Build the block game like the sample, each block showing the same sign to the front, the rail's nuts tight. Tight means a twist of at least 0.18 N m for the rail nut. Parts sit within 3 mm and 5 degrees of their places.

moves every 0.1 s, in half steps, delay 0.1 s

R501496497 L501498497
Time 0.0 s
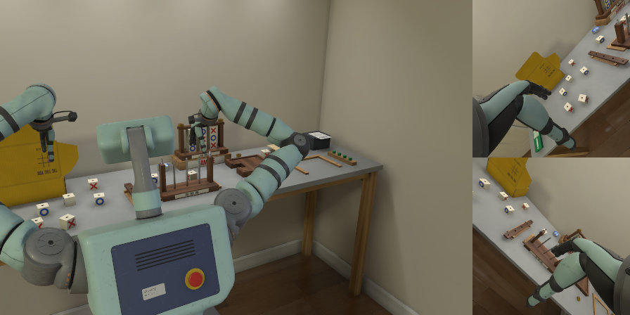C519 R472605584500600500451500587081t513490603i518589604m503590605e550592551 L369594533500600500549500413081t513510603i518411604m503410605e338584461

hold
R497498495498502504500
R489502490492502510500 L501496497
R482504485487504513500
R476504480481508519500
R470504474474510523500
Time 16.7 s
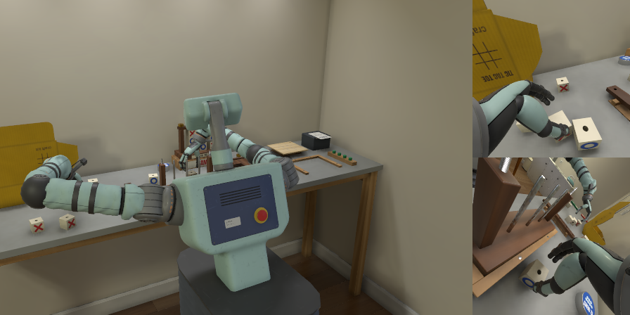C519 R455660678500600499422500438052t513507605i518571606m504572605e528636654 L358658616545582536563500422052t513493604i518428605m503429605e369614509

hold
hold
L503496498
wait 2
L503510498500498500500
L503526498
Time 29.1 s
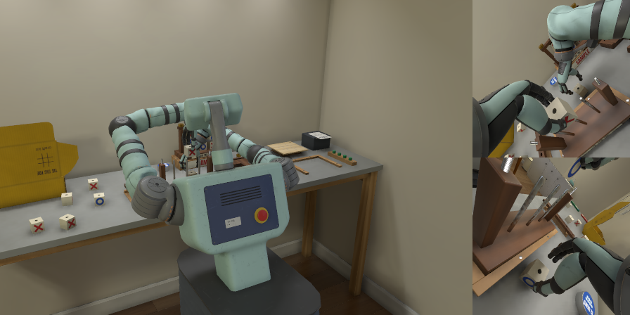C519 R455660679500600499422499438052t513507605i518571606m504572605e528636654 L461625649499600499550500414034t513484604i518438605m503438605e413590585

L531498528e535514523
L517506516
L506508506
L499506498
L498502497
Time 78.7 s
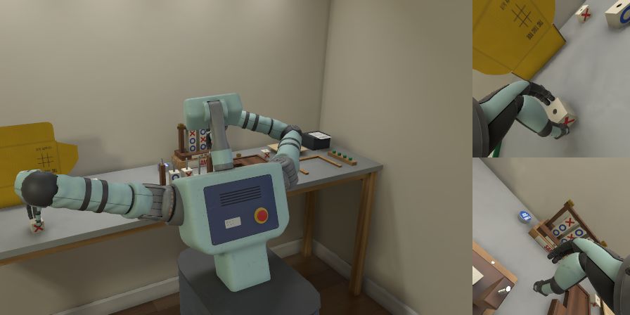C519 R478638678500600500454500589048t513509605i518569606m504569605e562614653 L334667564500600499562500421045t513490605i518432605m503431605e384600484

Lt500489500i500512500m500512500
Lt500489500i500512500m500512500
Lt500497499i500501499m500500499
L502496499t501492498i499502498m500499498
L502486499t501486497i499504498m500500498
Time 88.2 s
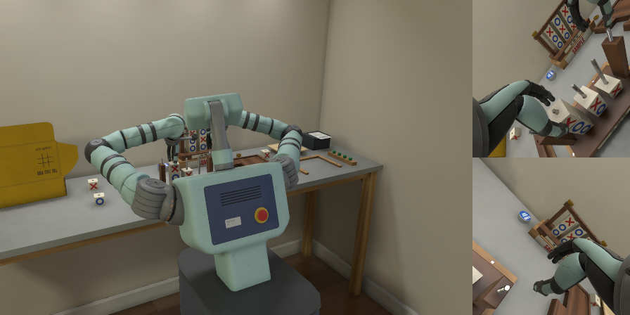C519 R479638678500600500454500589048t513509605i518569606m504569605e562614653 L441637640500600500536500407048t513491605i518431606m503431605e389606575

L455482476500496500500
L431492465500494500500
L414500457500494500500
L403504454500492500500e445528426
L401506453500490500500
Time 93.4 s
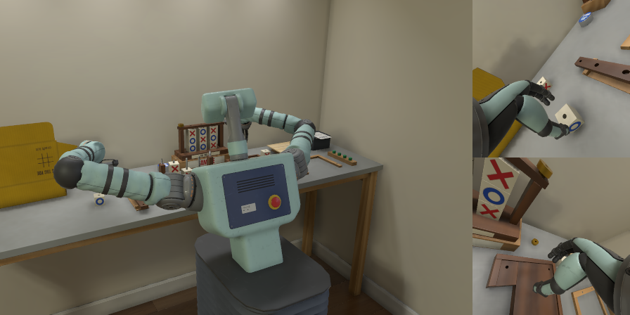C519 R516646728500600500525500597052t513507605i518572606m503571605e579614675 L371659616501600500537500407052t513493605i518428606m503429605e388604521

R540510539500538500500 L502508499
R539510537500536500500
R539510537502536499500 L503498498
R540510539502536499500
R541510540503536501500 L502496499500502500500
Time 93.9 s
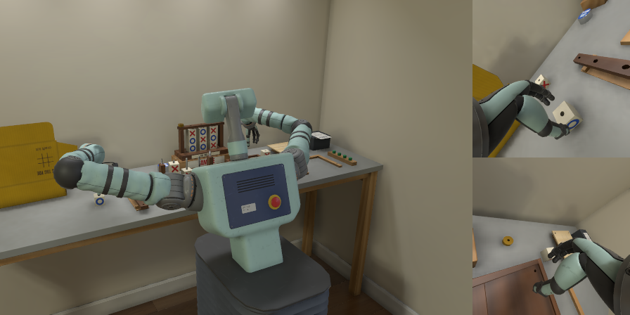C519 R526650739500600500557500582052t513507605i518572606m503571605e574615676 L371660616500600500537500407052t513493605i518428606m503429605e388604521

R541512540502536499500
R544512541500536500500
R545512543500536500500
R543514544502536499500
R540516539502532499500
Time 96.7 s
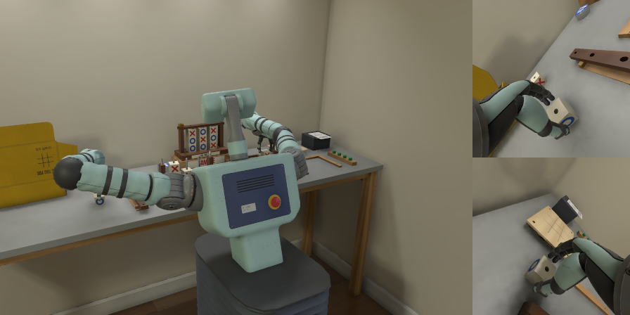C519 R543666758500600500591500542049t513508605i518570606m504570605e556624679 L371666616500600500536500407049t513491605i518429606m503430605e387605522

R504500495t500511500i500488500m500488500 Lt500489500i500512500m500512500
Rt500511500i500487500m500488500 L501498497t500489500i500513500m500513500
Rt500502499i500498499m500500499 Lt500498499i499501499m501501499
Rt500508498i500498498m500500498 L502498499500498500500t500492498i499502498m501500498
R500496496t501513497i499496498m500499498 L502490499t501486497i499504498m501501498
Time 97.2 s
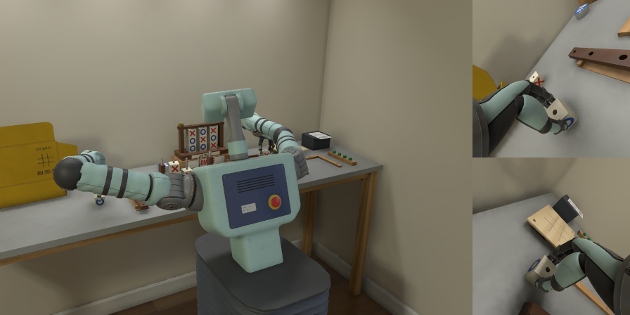C519 R544667757500600500591500542035t513513605i518561606m503561606e556624679 L371667616500600500536500407035t513487605i518439606m503440606e387606522

R501492494500498500500i499494499 L502476499t501488498
R503492493500484500500i500492499m500495499 L509460504t501488498i500507499m500505499
R504494495500464500500 L521448511501498502500i500508499
R503496498500440500500 L538440524501496502500
R503496498501422502500 L555440536500494500500t500489498
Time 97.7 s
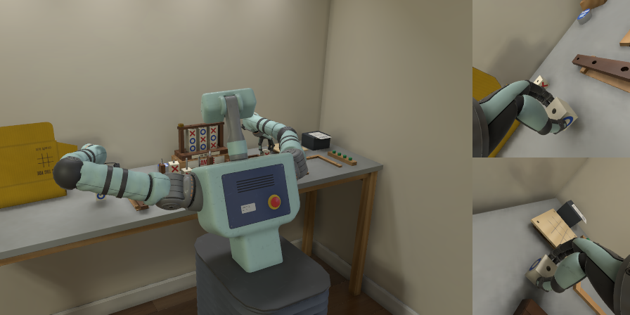C519 R543666757501600500581499559034t513516604i518562605m503562605e568623679 L374658618500600500538500407033t513484604i518438605m504438606e387605523

R502496496499412503500 L565444544500492500500
R501498497498410501500 L573448549500492500500e473532573
R502498499500410500500 L574454551500492500500
R502496499501410502500e547500481 L575458553500492500500
R502494499499410503500 L573464549500494500500
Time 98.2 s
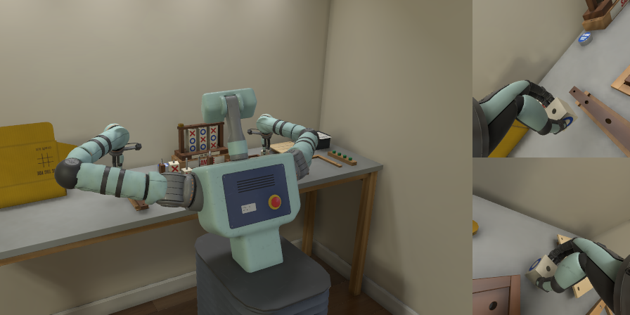C519 R543666757501600500510500600034t513515604i518561605m503562605e588623673 L393644631500600500545500411033t513484604i518438605m504438606e380612542

R502494499499416503500 L564468543500494500500
R503496498501436502500 L548476532
R502496499501460502500 L531482521
R501498497501480502500 L514490508
R500500496500494500500t500509499i499494499m500497499 L503496498
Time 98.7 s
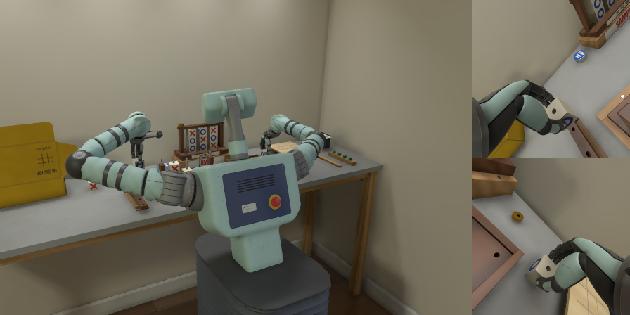C519 R544666757499600500452500588034t513515604i518561605m503562605e590626672 L407638642500600499548500412033t513484604i518438605m504438606e381612558

R500500496t500503500i500498500m500499500
Rt500499500i500501500m500501500
Rt500499500i500501500
Rt500499500i500502500m500502500
Rt500498500i500503500m500503500
Rt500494500i500507500m500506500
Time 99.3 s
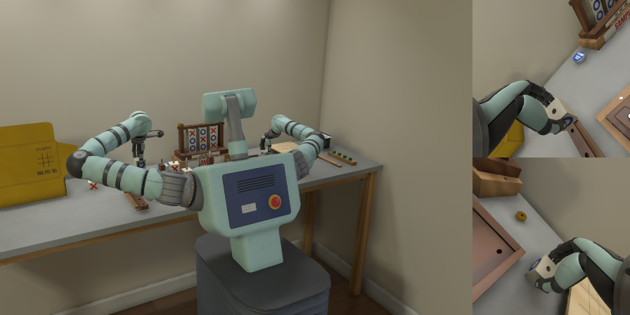C519 R544667757500600500451500587038t513513605i518564606m503563605e590626672 L407638641500600500548500412033t513484604i518438605m504438606e381612558

Rt500494500i500508500m500508500
Rm500506500
hold
L501496497500498500500
hold
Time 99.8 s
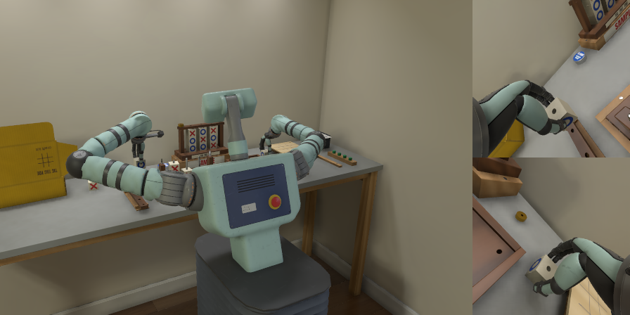C519 R544667757500600500451500587052t512507605i518572606m503571605e590626672 L407638641500600500548500412033t513484604i518438605m504438606e381612558

R499494498
R499484498
R501472497
R501466497
R500468496500502500500
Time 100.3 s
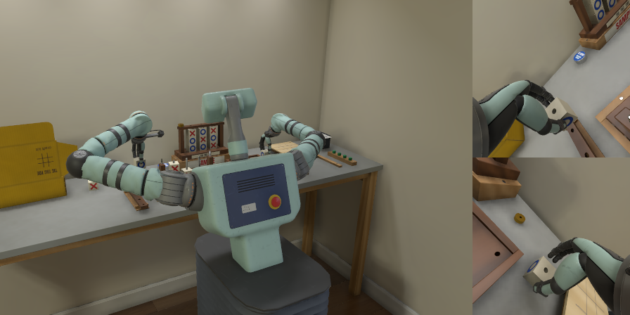C519 R544663757500600500451500587052t512507605i518572606m503572605e590625672 L407638641500600500548500412033t513484604i518438605m504438606e381612558

R500478496500516500500
R501490497500536500500
R501496497500566500500 Lt502489498i500507499
R501496497500592500500
R498496497502602499500 L499498498
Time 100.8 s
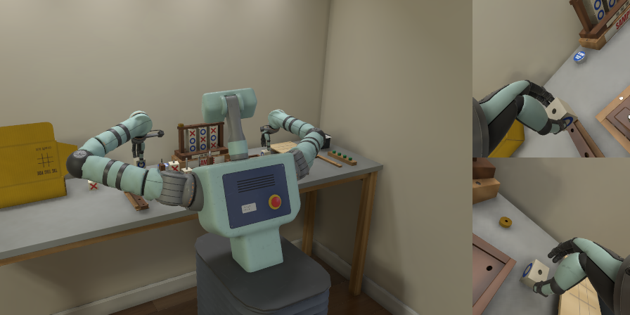C519 R544661757499600499488501599052t512507605i518572606m503572605e588621673 L407638641500600500548499413034t513484604i518438605m504438606e381612558

R498496497502604499500
R499496498500604500500
R501496497499600498500e395496525
R500496496501578497500
R500494496501554497500
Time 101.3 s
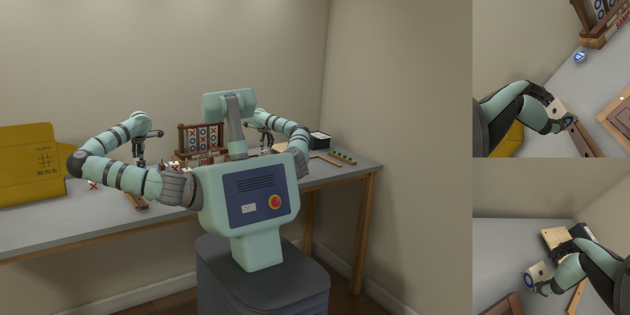C519 R544660757499600500574500567052t512507605i518572606m503572605e567620678 L407638641500600499548499413033t514484604i518438606m504439606e381612558

R501496494499532498500
R500498496500516500500 Lt500489498
R500498496
R501498494500502500500
R501498494500502500500
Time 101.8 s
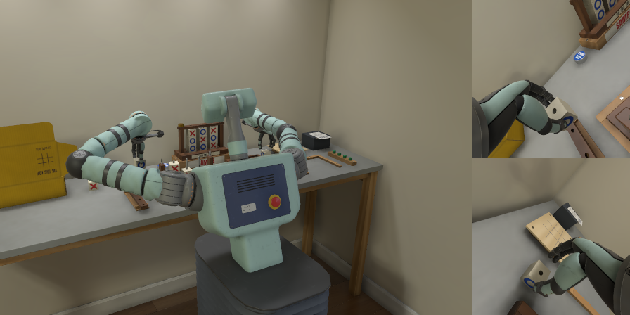C519 R543660757500600500587500549052t512507605i518572606m503572605e560620679 L407638641500600500548500413033t514484604i518438606m504439606e381612558

hold
R500496496
hold
hold
L519490500
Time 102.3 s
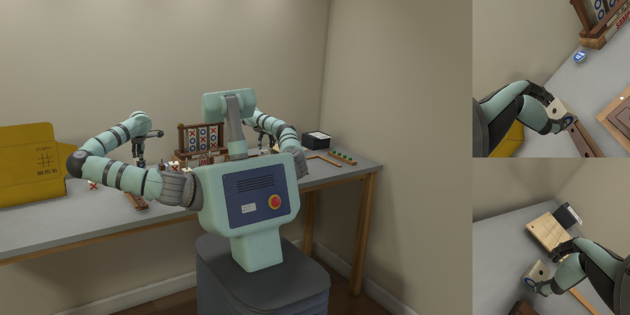C519 R543660757500600500587500549052t512507605i518572606m503572605e560620679 L407638641500600500548499413033t514484604i518438606m504439606e381612558

L537484503
L560478505500502500500
L581472509
L595468509500504500500
L602464510
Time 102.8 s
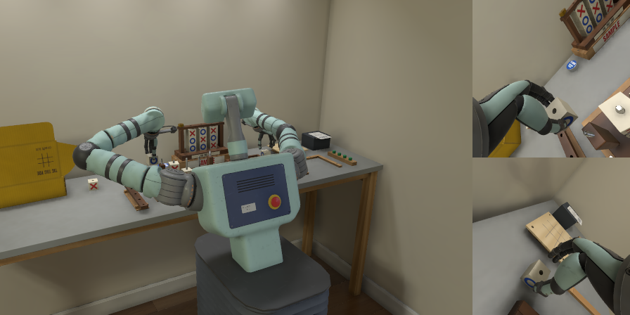C519 R543660757500600500587500549052t512507605i518572606m503572605e560620679 L425632644500600500547500412033t514484604i518438606m504439606e385606570

L602464510500504500500t499489498
L600466509
L587472507502502499500
L572480507
L547494504e528496537
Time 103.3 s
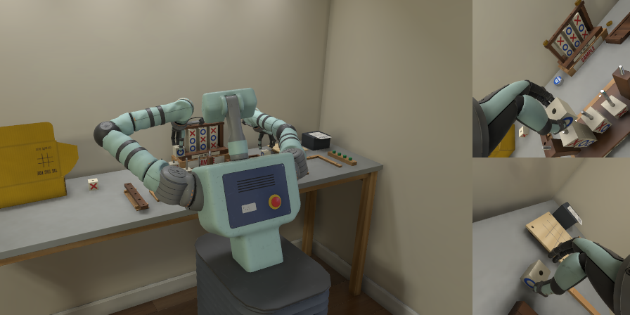C519 R544660758500600500587500549052t512507605i518572606m503572605e560620679 L450625647500600500545500411033t512484604i518438606m504438606e398593586

L525504499e513510525
L509508499e502510511
L501504497
L500502496500502500500
hold
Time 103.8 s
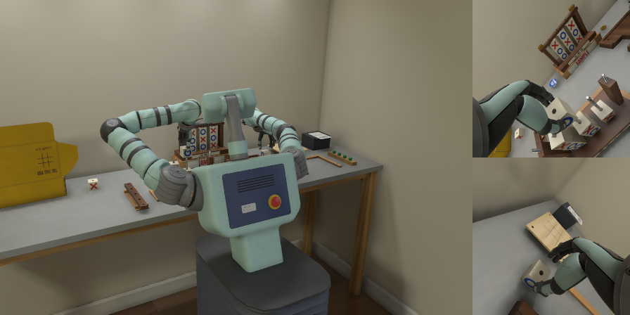C519 R543660757500600500587500549052t512507605i518572606m503572605e560620679 L453627647500600500545500410033t512485604i518438606m504438606e400594589

hold
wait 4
L500496496t502489498m499505498
hold
L498496497
hold
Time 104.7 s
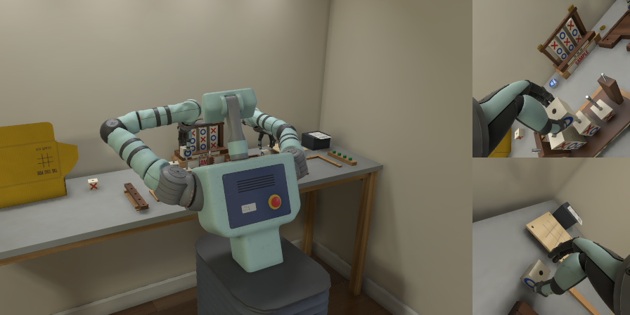C519 R543660757500600500587500549052t512507605i518572606m503572605e560620679 L453627647500600500544500410033t514485604i518438606m503439605e399594589

hold
R500510493500502500500 L501502497
R501522490 L503506498
R502522492502502499500 L502510499t499488498
R501516494t500503500i500498500m500497500 L501512497
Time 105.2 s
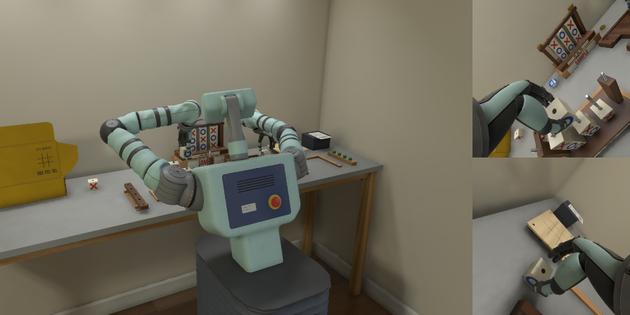C519 R544664757500600500588500548052t512507605i518572606m503572605e561622679 L454628648500600500544500410033t514485604i518438606m502439605e399595589

R500510496500500500500t500509500i500492500m500492500 L501508497
R500504496t500512500i500489500m500488500
Rt500512500i500488500m500488500
Rt500510500i500487500m500488500
Rt500502499i500498499m500500499
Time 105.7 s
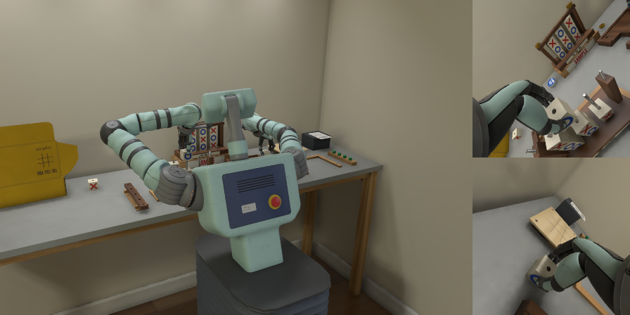C519 R544667757500600500588500547034t512515605i518562606m503562606e561623679 L454630648500600500544500410033t513485604i518438606m502439605e399595590

R499498494t501508498i499498498m500500498
Rt501513497i499496498m500499498
hold
Ri500492499m501495499
hold
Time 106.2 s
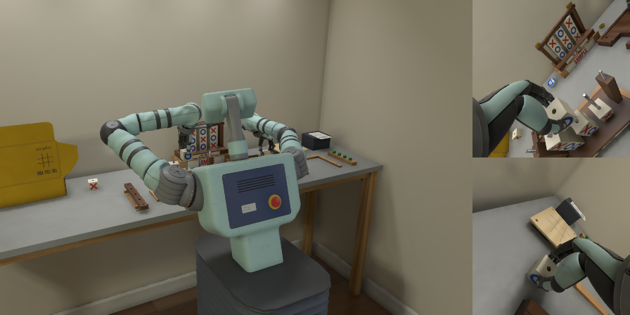C519 R544667757500600500588500547034t513516604i518562605m503562605e561623679 L454630648500600500544500410033t513485604i518438606m502439605e399595590

hold
hold
hold
R499494494
hold
hold
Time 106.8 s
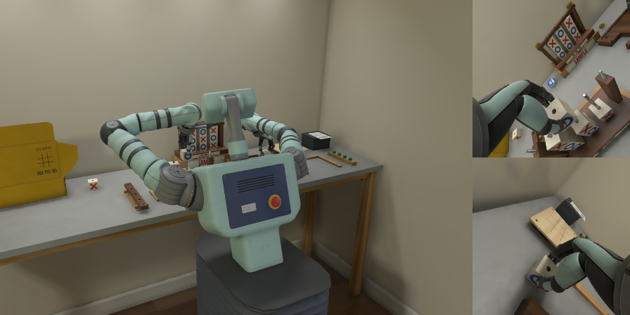C519 R543667757500600500588500548034t513516604i518562605m504562605e561623679 L454630648500600500544500410033t513485604i518438606m502439605e399595590

hold
R500484496 L500510496
R499472494 L500524496
R493460485500494500500 L500536496
R484450474500486500500 L500540496
R470444455500480500500 L500530496
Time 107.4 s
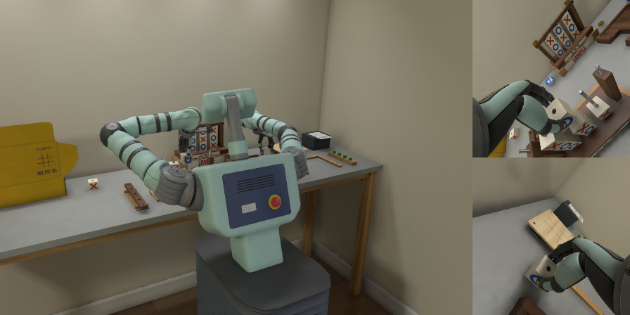C519 R542661755500600500586500551034t513516604i518562605m504562605e564619679 L454637648500600500544500410033t513485604i518438606m502439605e398599591

R457442437500474500500 L501518497
R448448427500470500500 L500508496
R442456421498468501500e523470491 L500504496t500492499i500505499m501503500
R441462419497466499500 Lt500497500i500502500m500501500e499514506
R438464419497466499500 L499498498t500501500i500499500m500499500
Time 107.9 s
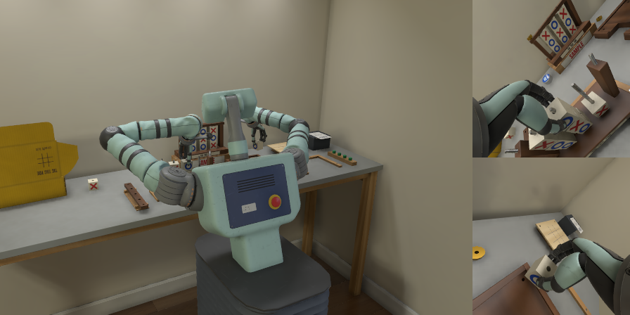C519 R529648738500600501569499572034t513516604i518562605m504562605e575611676 L454641647500600500544500410034t513485604i518438606m503438605e398602592

R438468419498466501500 Lt500501500i500499500
R439468420498464501500 L499494498t500502500i500498500m500498500
R441468419498464501500 L500482496t500502500i500497500m500497500
R439468420498464501500 L500466496
R440470422497464499500 L493458497t500507500i500492500m500493500
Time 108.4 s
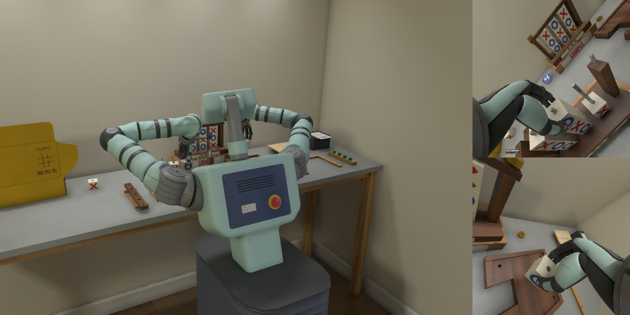C519 R512640716500600501541499591034t513516604i518562605m504562605e575605674 L454639647500600500544500410040t512488605i518435606m503435605e398600591

R440472422497464499500 L480458498t500505500
R440470422498464501500 L455468500m501495500
R440470422498464501500 L433482502
R439470420498464501500e463492504 L412498503e457546456
R439470420498464501500e457494506 L401512503500502500500
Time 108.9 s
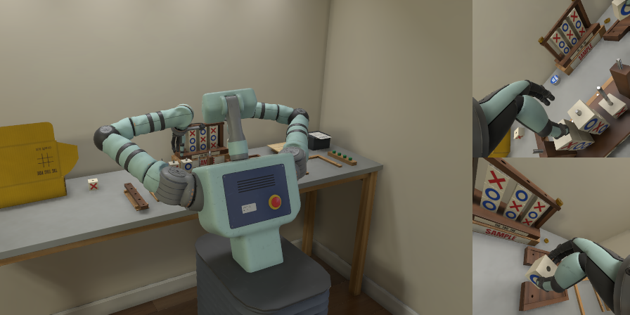C519 R496632695500600501508499600034t513516604i518562605m504562605e568600674 L442631648500600500544500410052t512493605i518428606m503429605e391603582

R439468420500464500500e450490503 L396520503
R440468417500464500500e446488500 L396524503
R440470417498466501500e442488498 L401526503501502502500
R441470419498466501500e439490496 L401526503
R441476419498468501500e435492493 L401528503
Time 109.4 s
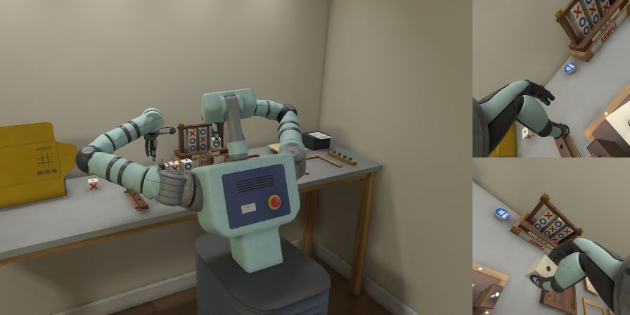C519 R479625672500600501474499597034t513516604i518562605m504562605e553596673 L413638649500600500543500410052t512493605i518428606m504429605e382616566

R443482423498472501500e435492491 L401528503500502500500
R453494435500476500500e442504494 L401526503
R466506448500482500500 L401528503
R479514470498488501500 L400528505501502502500
R492516486498492501500 L401524507
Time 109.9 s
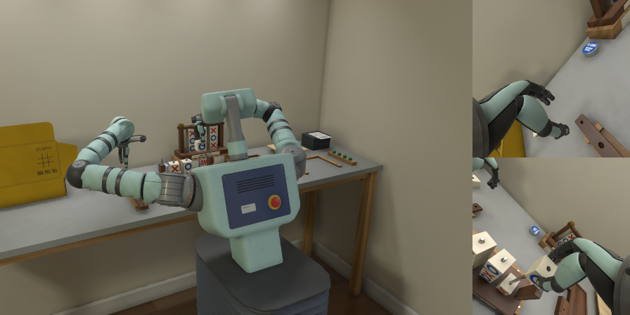C519 R466624655500600501453499588034t513516604i518562605m504562605e540595671 L383647650501600500541499409052t512493605i518428606m504429605e379623558

R501514494 L404526505
R503508498 L406526504
L418526504501502502500
L437526504
L464522503
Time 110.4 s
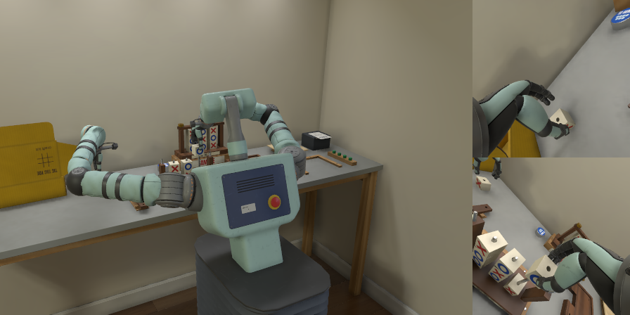C519 R465627654500600500450500587034t513516604i518562605m504562605e539597672 L357656651501600500540499408052t512493605i518428606m504429605e379629559

L487518501
L500512500
L503506498
hold
hold
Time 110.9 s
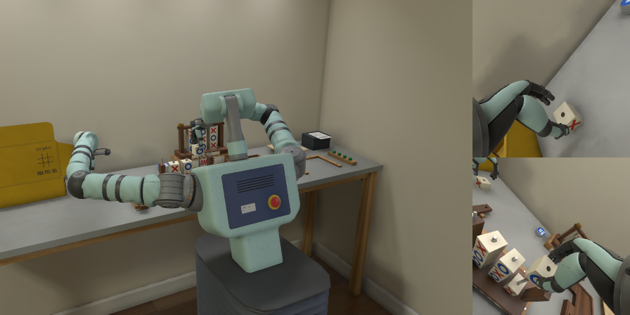C519 R465627654500600500451500587034t513516604i518562605m504562605e539597672 L353660651500600500540500408052t512493605i518428606m504429605e380630559

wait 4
R504498500
R506498501 L506496501
R506498501
hold
hold
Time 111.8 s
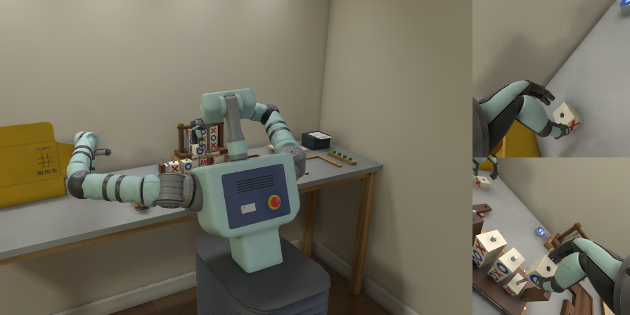C519 R465627654500600500451500587034t513516604i518562605m504562605e540597672 L354660652500600500540500408052t512493605i518428606m504429605e380630559

R507500500 L503508498
R510506501 L503522498
R507512500 L503524498
R503512498 L502518499t500497500i500502500m500503500
R502506499 L502512499t500491500i500507500m500509500
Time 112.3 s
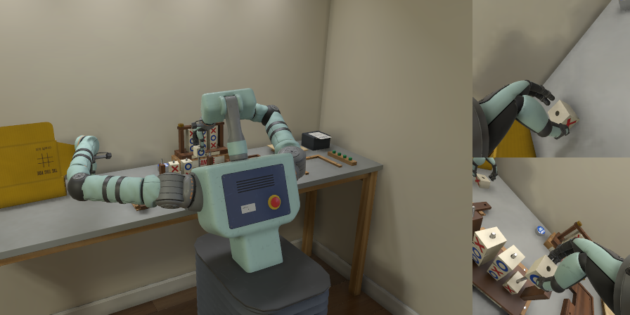C519 R466629654500600500451500587034t513516604i518562605m504562605e541599673 L354665652500600500540500408052t512493605i518428606m504429605e380633559

L503504498t500488500i500511500m500512500
Lt500489500i500511500m500512500
Li500513500m500510500
Lt500498499i499502499m500501499
L502498499t501492498i499502498m500501498
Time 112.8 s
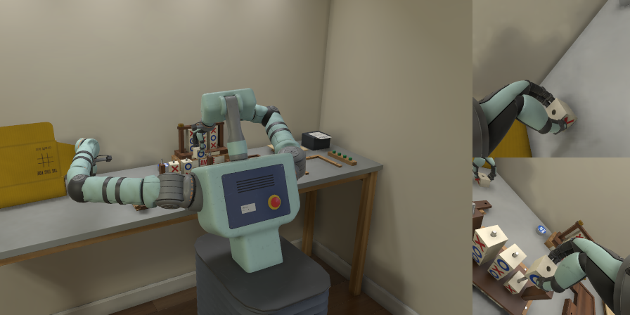C519 R466630655500600500451500587034t513516604i518562605m504562605e541599673 L354667652500600500540500408034t512486605i518440606m503440607e380633558

Lt501486497i499503498m500501498
Li500505499m500503499
Li500507499m500505499
hold
R503500498
R503512498
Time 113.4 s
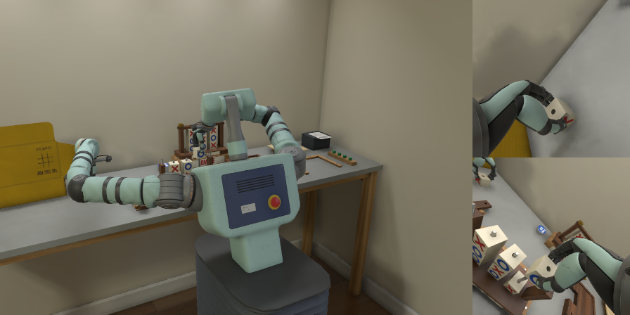C519 R466630654500600500451500587034t513516604i518562605m504562605e541599673 L354667652500600500540500408033t513484604i518438605m503438605e380633559

R502528496500502500500
R502544496e494542513
R503554498
R503558498
R502552499
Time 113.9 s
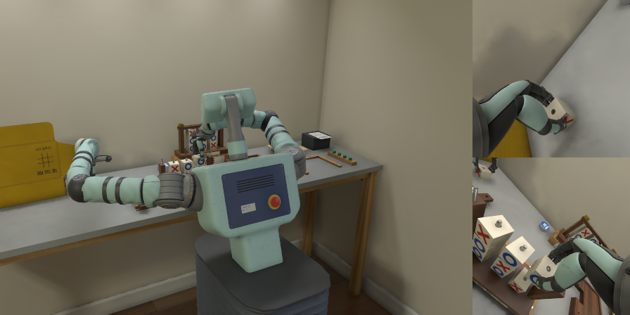C519 R466642654500600500451500587034t513516604i518562605m504562605e539608675 L354667652500600500540500408033t513484604i518438605m503438605e380633559

R502538499
R503524498 L503494498
R503512498 L503484498
R503506498t500509499i500495499m499497499 L504472500
Rt500503500i500498500m500499500 L516458499
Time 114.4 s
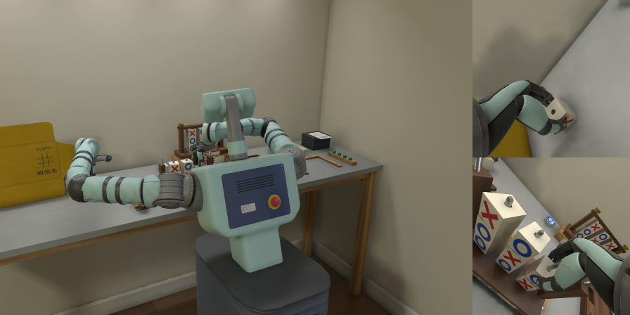C519 R466651654500600500451500587034t513516604i518562605m504562605e539613676 L354665652500600500540500408033t513484604i518438605m503438605e380632559

Rt500499500i500501500m500501500 L529446498
Rt500499500 L556440499500498500500t499489498
R502494499t500498500i500502500m500502500 L580442500
R502482499t500498500i500503500m500503500 L593446501500498500500
R503468498t500495500i500507500m500506500 L600450502
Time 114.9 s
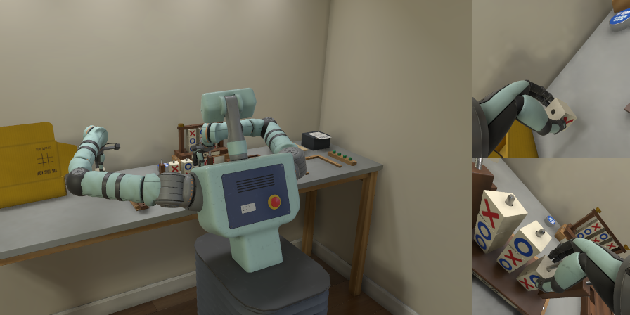C519 R466650654500600500451500587038t512513605i518564606m504564605e539611676 L368651652500600500541500409033t512484604i518438605m503438605e379625558

R503452498e502478496 L604456501500498500500
R503438501t500501500i499500500m500500499e501474494 L606462500
R505434504m500498500e506472494 L606464500499498498500
R511438510501498502500i500497500 L604464501
R523452526 L605462503
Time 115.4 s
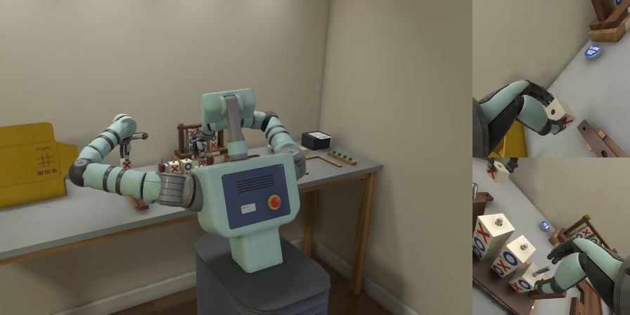C519 R466636655500600500451500587043t513512605i517567606m504567605e541603674 L396641653500600500543500410033t512484604i518438605m503438606e381618565

R537468545500496500500 L607464502500498500500
R550484566500494500500 L607464502
R559498581500494500500e575556519 L604464501499498498500
R562506584500494500500e573568516 L604464501
R563512583502494499500 L604464501500498500500
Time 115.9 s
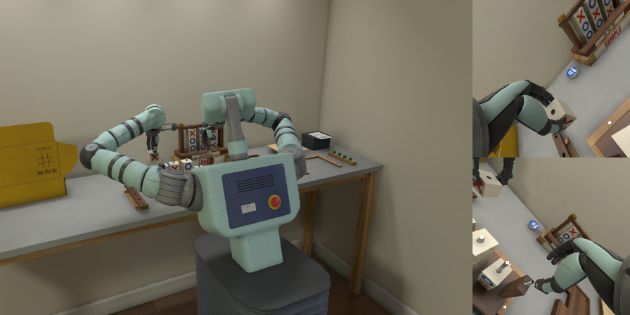C519 R478631672499600500447500585041t513512605i518566606m504566605e560612678 L425632654500600500545500411033t512484604i518438605m503438606e389607580

R563516583502494499500 L603464500500498500500
R562516584500492500500 L603464500
R560518583500492500500e554558492 L603470500499498498500
R559518584502492499500e544554492 L600476499t501489498
R554520584502492499500e534546491 L584488500
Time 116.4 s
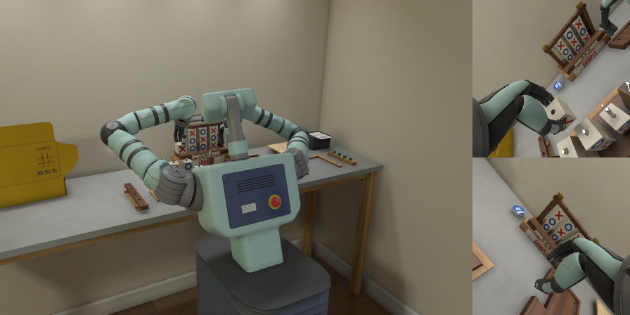C519 R495636696499600499441500581041t513512605i518566606m504566605e577627677 L454624654500600500547500412033t512484604i518438605m503438606e405592594

R551520586503492501500e525542491 L566500499
R545522588503494501500e513538494 L541510498502500499500
R539524589502494499500e494538499 L517518497
R529526593502492499500e479532504 L502514496
R520528593502492499500 L501508497
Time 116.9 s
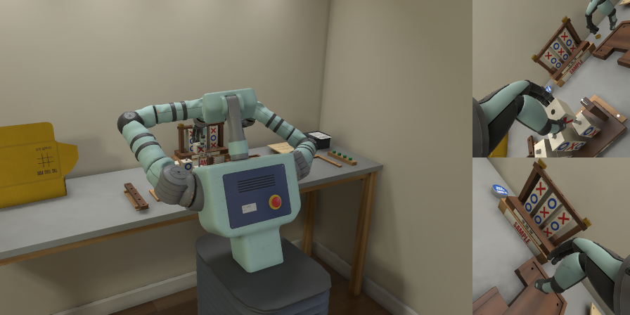C519 R508643722499600499435500576041t513512605i518566606m504566605e580636675 L467626655500600500547500412033t512484604i518438605m503438606e411590599

R508530594502492499500
R500534594503492501500
R494538593504494500500
R492542585503494498500
R490546567503494498500
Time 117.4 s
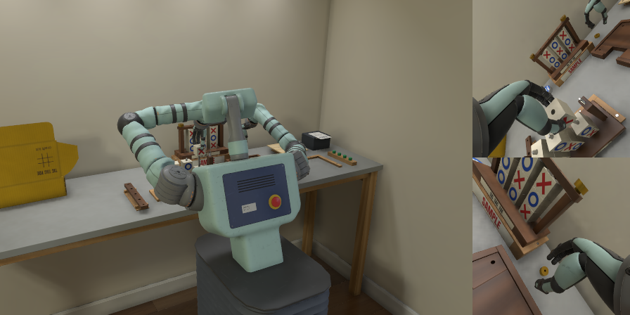C519 R511654749499600499430500571041t513512605i518566606m504566605e564638678 L467627655500600500547500412033t512484604i518438605m503438606e411591600

R490546549504496500500
R491536524
R493524504
R495512496
R499506494
